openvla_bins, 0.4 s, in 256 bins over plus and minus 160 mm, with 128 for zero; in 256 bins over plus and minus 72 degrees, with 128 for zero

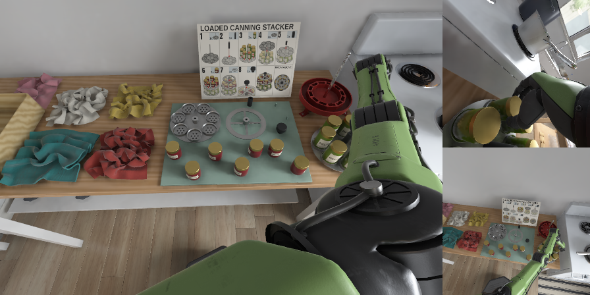R 535 -71 724, -8 79 61, 97 19 -12, 43, tips 15 18 125, 24 76 125, 6 75 125, -10 43 56. Base. Head -25 57. Camera 678, 0 -54 -84

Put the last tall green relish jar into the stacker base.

127 133 136 128 127 126 75 128 118 131 129 134 130 128 133 130 128 128 128 128 128 128 128 128
